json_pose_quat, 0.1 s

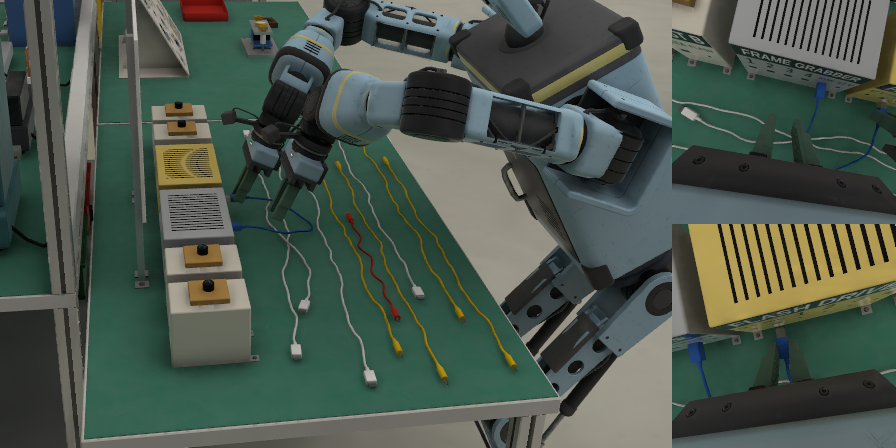R 624 -143 49, 42 0 -91, -1 -100 -1, 15. L 574 40 100, 42 2 -91, 0 -100 -2, 23. Base. Camera 815 1594 868, -20 -87 -45, -98 20 5
{"right": {"position": [0.624, -0.143, 0.049], "rotation": [0.001, -0.977, 0.008, -0.213], "gripper": 0.015}, "left": {"position": [0.574, 0.040, 0.100], "rotation": [0.008, -0.977, 0.000, -0.214], "gripper": 0.023}, "base": [0.000, 0.000, 0.000]}

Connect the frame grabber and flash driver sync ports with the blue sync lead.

{"right": {"position": [0.633, -0.140, 0.049], "rotation": [0.001, -0.977, 0.006, -0.214], "gripper": 0.000}, "left": {"position": [0.574, 0.041, 0.100]}}
